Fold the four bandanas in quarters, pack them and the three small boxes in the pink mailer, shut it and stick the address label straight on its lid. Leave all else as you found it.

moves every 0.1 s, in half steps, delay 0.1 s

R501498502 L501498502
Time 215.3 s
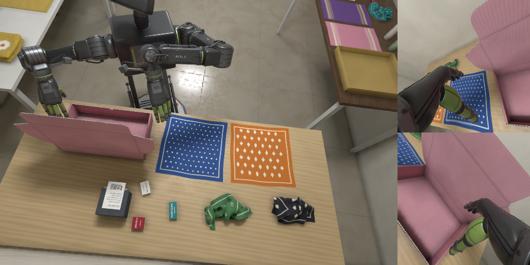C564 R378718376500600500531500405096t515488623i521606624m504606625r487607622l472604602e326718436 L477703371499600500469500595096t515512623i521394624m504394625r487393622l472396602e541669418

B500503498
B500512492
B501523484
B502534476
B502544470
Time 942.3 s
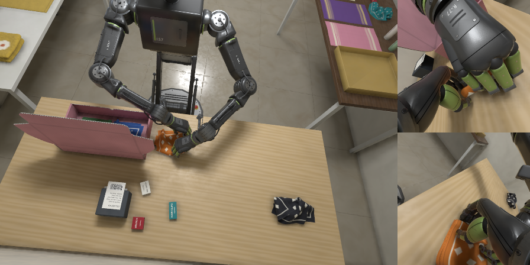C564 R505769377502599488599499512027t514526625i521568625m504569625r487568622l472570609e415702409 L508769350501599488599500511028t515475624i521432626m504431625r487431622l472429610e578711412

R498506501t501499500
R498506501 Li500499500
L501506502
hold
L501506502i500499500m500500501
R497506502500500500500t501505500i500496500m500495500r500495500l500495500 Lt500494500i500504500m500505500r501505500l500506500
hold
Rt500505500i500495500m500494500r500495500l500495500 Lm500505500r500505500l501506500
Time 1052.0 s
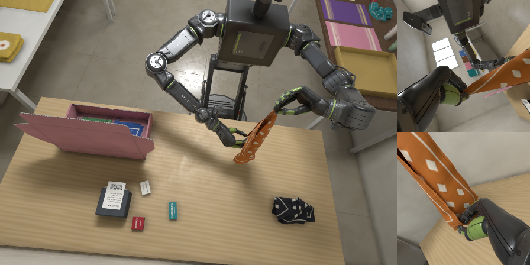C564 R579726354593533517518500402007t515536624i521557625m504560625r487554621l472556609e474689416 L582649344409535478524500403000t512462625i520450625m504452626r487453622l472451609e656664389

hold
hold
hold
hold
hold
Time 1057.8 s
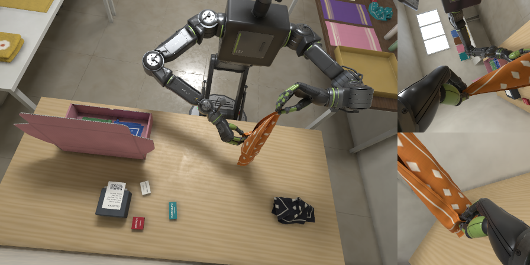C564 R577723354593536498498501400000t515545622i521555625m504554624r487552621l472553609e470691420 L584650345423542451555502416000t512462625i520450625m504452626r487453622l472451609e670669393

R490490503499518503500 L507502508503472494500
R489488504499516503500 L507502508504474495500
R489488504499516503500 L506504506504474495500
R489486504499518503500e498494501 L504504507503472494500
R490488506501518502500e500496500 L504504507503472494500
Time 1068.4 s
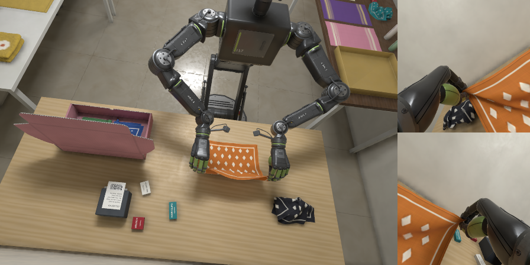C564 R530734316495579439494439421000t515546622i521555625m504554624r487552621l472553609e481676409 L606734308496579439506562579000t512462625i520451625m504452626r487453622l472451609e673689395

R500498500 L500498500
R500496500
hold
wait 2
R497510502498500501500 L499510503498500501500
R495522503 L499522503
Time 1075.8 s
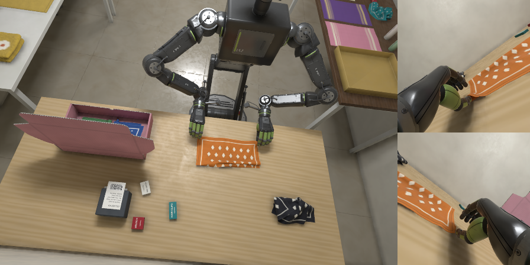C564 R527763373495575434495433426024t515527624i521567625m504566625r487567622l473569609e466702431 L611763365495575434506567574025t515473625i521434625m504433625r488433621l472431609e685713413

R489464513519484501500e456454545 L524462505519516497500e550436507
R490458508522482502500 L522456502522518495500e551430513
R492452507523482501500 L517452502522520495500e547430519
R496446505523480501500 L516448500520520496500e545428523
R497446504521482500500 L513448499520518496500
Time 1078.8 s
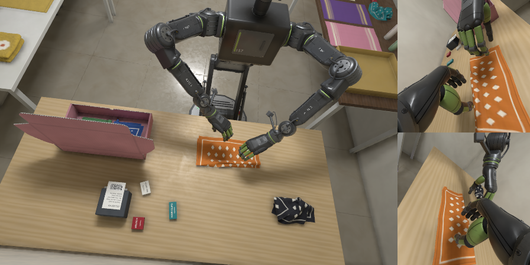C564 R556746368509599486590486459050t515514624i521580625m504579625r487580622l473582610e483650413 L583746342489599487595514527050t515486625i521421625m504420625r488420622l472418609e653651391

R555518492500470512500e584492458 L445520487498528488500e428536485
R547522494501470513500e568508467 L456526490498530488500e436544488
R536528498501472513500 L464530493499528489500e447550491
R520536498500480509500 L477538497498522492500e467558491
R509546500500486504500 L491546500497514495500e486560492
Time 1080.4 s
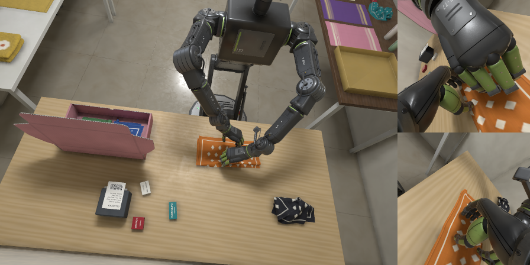C564 R571763365499599488600500492050t515514624i521580625m504579625r487580622l473582610e507657398 L568764338499599488600500493050t515486625i521421625m504420625r488420622l472418609e632672385

hold
hold
R501502502 L501502502
R501506502 L501506502
R500512500e502508499 L499510503e502524499
R500514500e501518497 L499514503e504528500
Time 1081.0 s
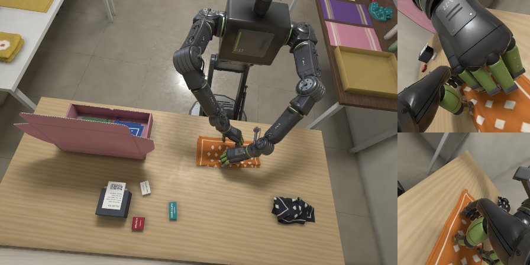C564 R571765365499599488600500492050t515514624i521580625m504579625r487580622l473582610e507659398 L568765338499599488600500493050t515486625i521421625m504420625r488420622l472418609e633674385

R500512500e498520497 L501512502e503524496
R500506500 L500506500e498516501
R501502502 Le501512502
R501500502
hold
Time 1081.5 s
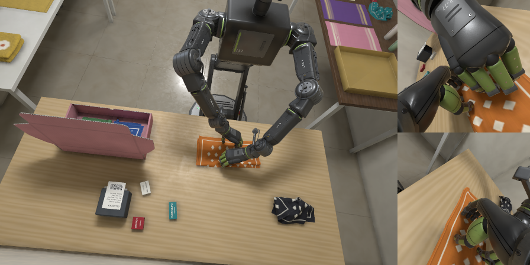C564 R571767364499599488600500492050t515514624i521580625m504579625r487580622l473582610e507661398 L568768337499599488600500493050t515486625i521421625m504420625r488420622l472418609e633678385

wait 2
R501500502 L501500502
R501504502 L501504502
R501506502 L501506502
R500506500 L501506502
R500506500 L501506502
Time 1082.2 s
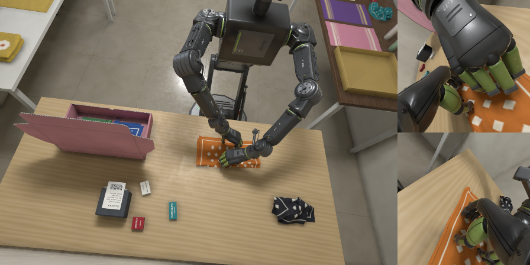C564 R571768364499599488600500492050t515514624i521580625m504579625r487580622l473582610e507663398 L569769337499599488600500493050t515486625i521421625m504420625r488420622l472418609e633679385

R501506502 L501506502
R501504502
R500504500 L502506503
hold
Li501498500
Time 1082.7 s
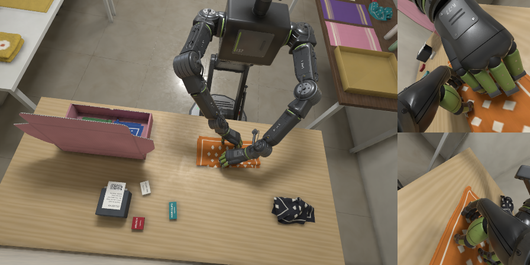C564 R571770364500599488600499492050t515514624i521579625m504579625r487580622l473582610e507664397 L568770337498599488600501493050t515486625i521422625m504420625r488420622l472418609e633680385

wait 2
R498502501
R498504501 L502506503500502500500i500498501
R498504501500500500500
Li500497501
R498506501500500500500i499500500 L502508503
Lt500499499
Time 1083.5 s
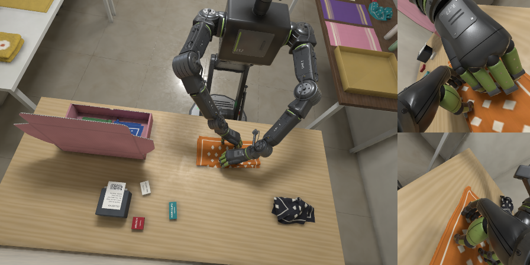C564 R571770364501599488600499493050t515514624i521579625m504579625r487580622l473582610e506665397 L568770337497599488600502492050t515486625i521422625m504420625r488420622l472418609e633681385

hold
hold
hold
Ri500499500 Li501497500
L502506503500500500500
Ri501499500 Li501496500
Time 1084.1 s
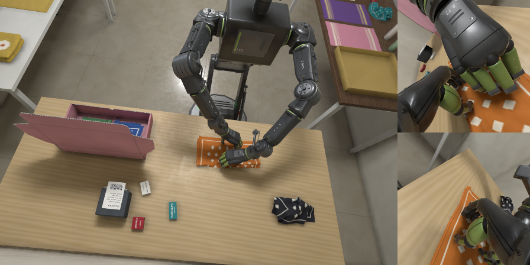C564 R571770364501599488600498493050t515514624i520579625m504579625r487580622l473582610e506665397 L568770337497599488600502492049t515485624i521421625m504420625r488420622l472418609e634681385

hold
L500508504t500501501
hold
hold
Rt499501500 Li500498500
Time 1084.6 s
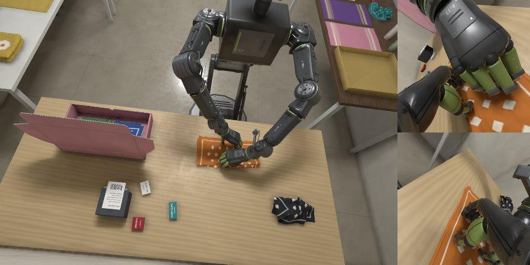C564 R571770364501599488600499492050t515514624i521579625m504579625r487580622l473582610e506665397 L568770337497599487600502492050t515485624i521420625m504420625r488420622l472418609e634681385

L502508503
Ri500500501 Li500499500
hold
R499508503t500505500i500495500m500496500r500495500l500497500 Lt500496500i500505500m500505500r500505500l501506500
hold
R498508501i500494500m500496500r500495500 Lt500495500m500505500r500505500l500505500
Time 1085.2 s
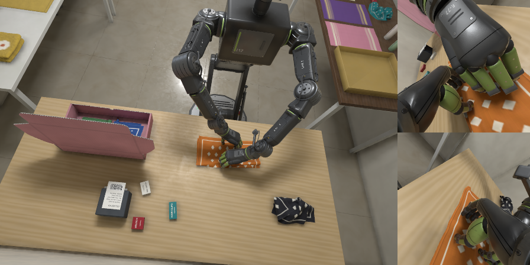C564 R571770364501599488600498493046t514516624i521578625m504577625r487576622l473580610e506665397 L568770337497599487600502492047t515485625i521422625m504424625r488424622l473422609e634681385

Rt501504500m500496500r500495500l500497500 Li500505500m500505500r500505500l500505500
Rt501504500i500495500m500496500r500495500 Lt500495500m500505500r500505500l500505500
Rt501499500i500494500m500496501r500495500l500497500 Li500505500m500505500r500505500l500505500
Rm500496501r500495500l500497500 Lt500495500i500504500m500505500r500505500l500505500
Ri500494500m500495500r500495500l500497500 L500506504t500494500i500505500m500505500r500505500l500505500
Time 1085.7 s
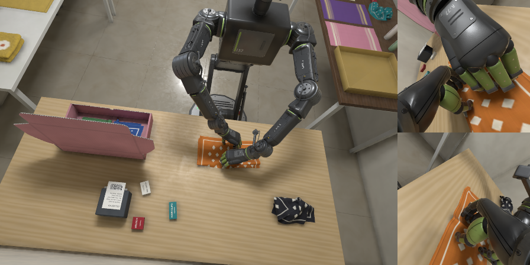C564 R571770364501599488600498493039t515518624i521574626m504571626r487569622l473576610e506665397 L569770337497599487600502492039t515483625i521426625m504431625r488431622l472430609e634681385

Rt500499500i500493500m500494500r500495500l500497500 Lt500494500m500505500r500505500l500505500
Rm500494499r500495500l500496500 L502508503t501493499i500505500m500505500r500505500l500505500
Ri500492499m500495500r500495500 Lt501492499i500505500m500505500r500505500l500505500
R495508503i500492499m500495500r500495500l500496500 Li500505500m500505500r500505500l500505500
Ri500493499m500495500r500495500l500495500 L502508503t500495500i500505500m500505500r500505500l500505500
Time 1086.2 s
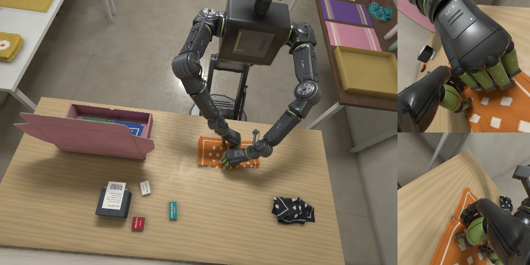C564 R571770364501599488600498493032t515518624i520567625m504562625r487561622l473570610e506665397 L568770337497599488600503492024t515474624i521431625m504439625r488439622l472438609e634681385

Ri501495500m500495500r500495500l500495500 L504508503501500497500t500496500i500505500m500505500r500506500l500505500
Ri501495500m500495500r500495500l500494500 Lt500496500i500505500m500505500r500506500l500505500
R497508504m500495500r500494500l500494500 Lt500496500i500506500m500505500r500506500l500505500
Ri500495500m500495500r500494500l500494500 Lt500496500i500506500m500505500r500506500l500505500
R497510504i500495500m500495500r500494500l500494500 Lt500495500i500506500m500505500r500506500l500505500
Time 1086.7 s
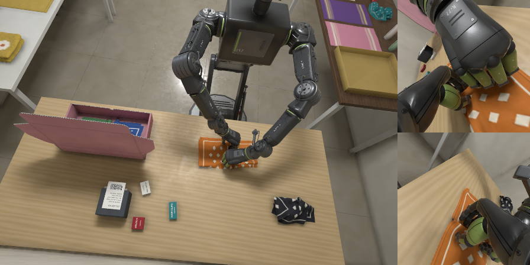C564 R571770364501599487600498492025t515518624i521561625m504555625r487553622l473561610e506665397 L568769337497599488600502493013t515469624i521436626m504446626r488448622l472446609e633681385

Ri500495500m500495500r500494500l500494500 Lt500495500i500507500m500506500r500505500l501505500
Ri500494500m500495500l500494500 Lt500495500i500507500m500506500l501504500
R497508502i500495500m500495500l500494499 Lt499495500i500502499
Ri500494500l500494499 Lt499494500
Ri500494500l500495500 Lt499493499
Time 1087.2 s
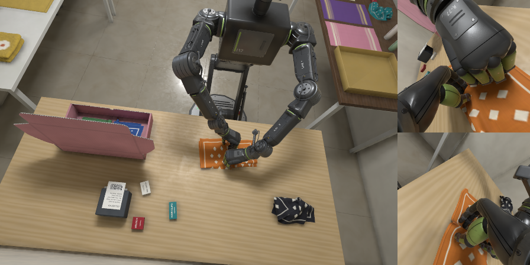C564 R571770364501599488600498493019t515517624i521554626m504548626r487547622l472553609e506665397 L568769337497599488600502493004t516465625i520441626m504451627r488453622l473451609e633681385

R495510503i500494499 Lt500495499i500503500m500503498
Rt500508500i500498499 L502508503t500492497i500506499m501505497
Rt501513499i500497499m500498499 Lt500488496i500508498m501506497
R497508504t501517498i500496499m500497499 Lt500487496
Rt502515497i500495498
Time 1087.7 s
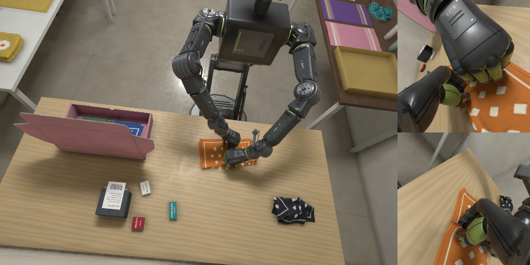C564 R571770364501599487600499492005t515527624i521548625m504545625r487547622l472549610e506665397 L568769337497599488600502493001t516463625i521444625m504451627r488453622l473451609e633681385

Rt501511498i499495498
Lt500488496
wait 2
Rt502512497i500495498m501497498 Lt500486495i500506498
R499504503t503518495i500491496m501496497 L502506503t501480492i500509497m501508496
Rt503520494m501495497 L502504503t501479491i499510496
L503502505
Rt502519494i497491496 Lt501480492m500509495
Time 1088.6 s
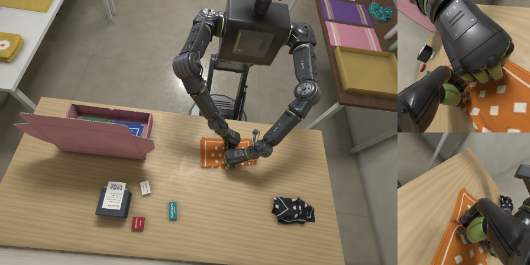C564 R571770364500599487600499493001t515530624i523545624m505546625r487547622l472549610e506665397 L568769337498599488600501492000t517461624i520445625m505450627r488453622l473451609e634680385

R498502505
hold
Rt503519494 Li500509497
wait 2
R500496504 L499494503
R500488504 L500488504
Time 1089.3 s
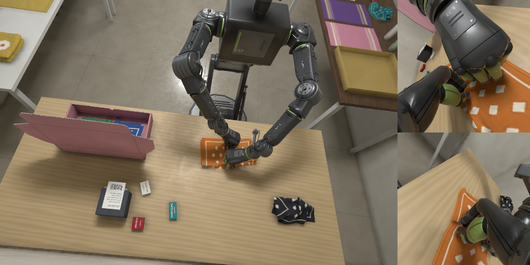C564 R571770364500599488600499493001t514530624i520545624m505547625r487547622l472549610e506664397 L569769337498599488600501492000t516460624i520445625m503451626r488453622l473451609e634680385

R499480503 L501480502e509496500
R501472502 L501472502t500487496i500506498m501506497e516496500
R502470503 L502468503t499492498i500503499m501505498e514488501
R502468503 L504468503e509486500
R501470502 L501468502t499492497e509490500
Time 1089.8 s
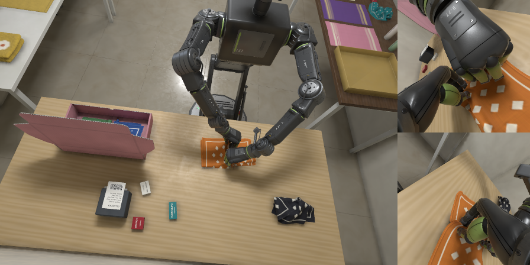C564 R571765364500599488600499493000t514531624i520545624m505547625r487547622l472549610e506660398 L568764337498599488600501492000t517460624i521445625m503451627r488453622l473451609e637677385

R500470500 L501470502i500505498e512494500
R499476503 L502478503e510496501
R501482502 L501482502e504500500
hold
R501496502 Lt499491497
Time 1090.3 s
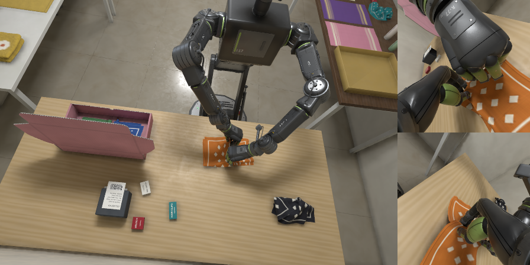C564 R570758364500599488600499493000t514531624i520545624m505547625r487547622l472549610e506654400 L569757337498599488600501492000t517460624i521445625m504451627r488453622l473451609e640674385

hold
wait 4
L499498503
hold
hold
hold
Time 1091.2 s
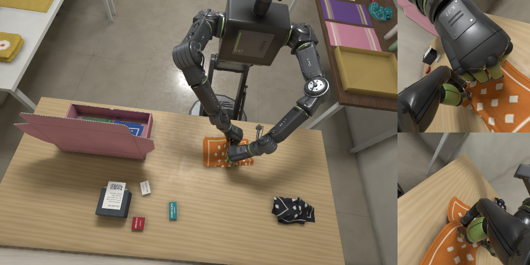C564 R570758364500599488600499493000t514531624i520545624m505547625r487547622l472549610e506654400 L568757337498599488600501492000t517460624i521445625m504451627r488453622l473451609e640674385

R501488502 L502488503
R501476502 L502478503
R502464503 L501466502e509494500
R502458503 L499458503e512492500
R501456502 L502456503e512488500
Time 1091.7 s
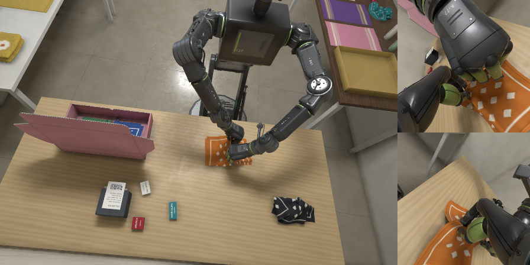C564 R571751364500599488600499493000t514531624i520545624m505547625r487547622l472549610e507648402 L568751337498599488600501492000t517460624i521445625m504451627r488453622l473451609e642671385

R501456502e498474513 L502456503e508484502
R500456504e496474514 L501456502e504480503
R500454504e499472514 L499456503e499478503
R501454502e502470515 L499456503499500498500e499476503
R502456503e503472514 L502456503501500497500
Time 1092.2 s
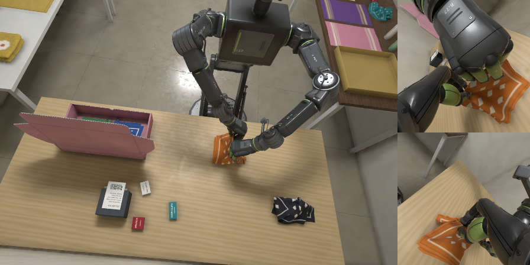C564 R571740364500599488600499493000t514531624i520545624m505547625r487547622l472549610e506639406 L568740337498599488600501492000t517460624i521445625m504451627r488453622l473451609e644664386

R502456503501500502500e503472514 L502454503
R500456504 L502458503
R499456503 L501458502
R500456504 L499456503
R502456503 L500454504
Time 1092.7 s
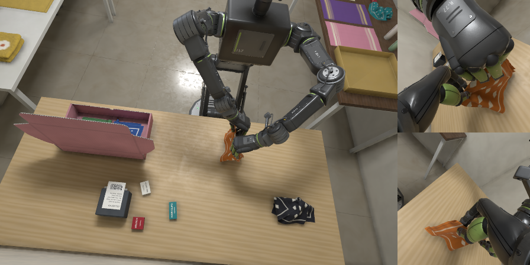C564 R570728365499599488600500493000t514531624i520545624m505547625r487547622l472549610e506631411 L568728338499599488600500492000t517460624i521445625m504451627r488453622l473451609e645657388

R501456506 L501458506
R501456506e495482516 L501456506500498500500
R502456508e488486516 L502456508
R500458509e485488515 L502458508
R500456509e486488517 L500456509
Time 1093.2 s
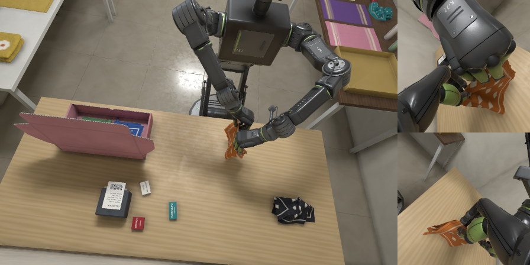C564 R571717366499599488600500493000t514531624i520545624m505547625r487547622l472549610e505625416 L569717339499599488600500493000t517460624i521445625m504451627r488453622l473451609e646650390

R502456512e486490517 L502456512
R501456513500498500500e485490515 L503458514500498500500
R501456513e485492515 L503456514
R501458513e484494513 L502458512
R502468512e487498510 L501466511
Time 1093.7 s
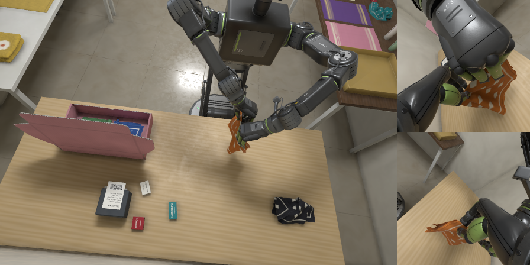C564 R571705369499599488600500494000t514531624i520545624m505547625r487547622l472549610e500622421 L569705342499599488600501494000t517460624i521445625m504451627r488453622l473451609e648643393

R502478508e491500505 L502478508
R500488504e496502500 L503488505
Re499502498
hold
hold
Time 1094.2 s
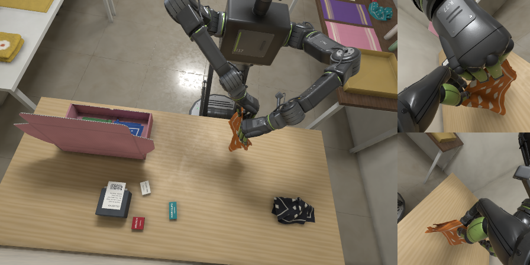C564 R571702370499599488600500494000t514531624i520545624m505547625r487547622l472549610e499622422 L569702343499599488600501494000t517460624i521445625m504451627r488453622l473451609e648642394

hold
hold
R502498503
hold
hold
R500498504
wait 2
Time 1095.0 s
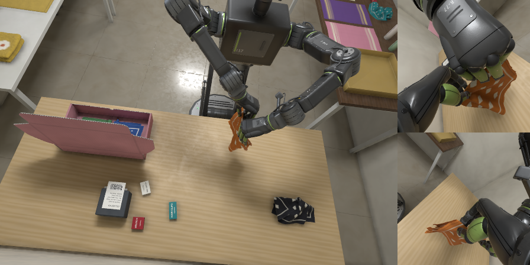C564 R571702370499599488600500494000t514531624i520545624m505547625r487547622l472549610e499622423 L569702343499599488600500494000t517460624i521445625m504451627r488453622l473451609e648642394

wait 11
B500498500
B500494500
B500488500
B500482500
L492498502 B500476501
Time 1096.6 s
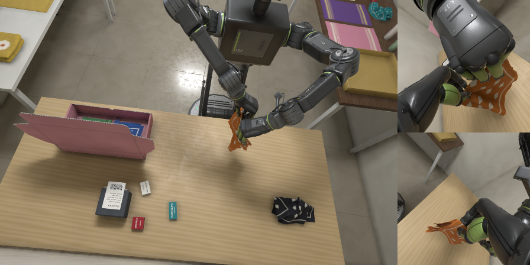C564 R569702370499599488600500494000t514531624i520545624m505547625r487547622l472549610e496622423 L568702343498599488600501494000t517460624i521445625m504451627r488453622l473451609e646642394

B500471501
B500465500
B500461500
B499456501
B499452501
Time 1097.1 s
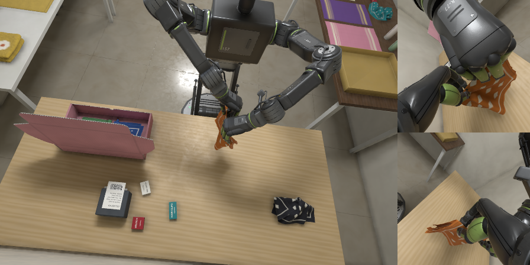C564 R549702372499599488600500494000t514531624i520545624m505547625r487547622l472549610e474622424 L548702344499599488600501494000t517460624i521445625m504451627r488453622l473451609e624642396

R497498504 L497498504 B500448501
B500445501
B500441501
B499438500
B499437501
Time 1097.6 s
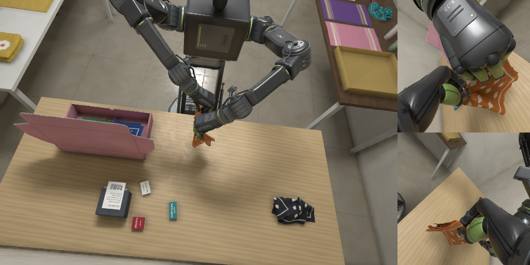C564 R520702374499599488600500494000t514531624i520545624m505547625r487547622l472549610e444622426 L519702347499599488600501494000t517460624i521445625m504451627r488453622l473451609e593642398

B500437501
B500435501
B500434501
B499435501
B499437500
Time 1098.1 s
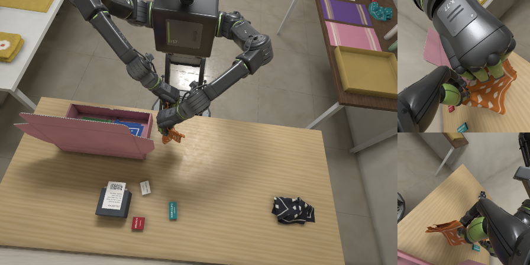C564 R484702376499599488600500495000t514531624i520545624m505547625r487547622l472549610e408622429 L483702349499599488600501495000t517460624i521445625m504451627r488453622l473451609e558642401

B500438501
B500440501
B500442501
B500445501
B500449501
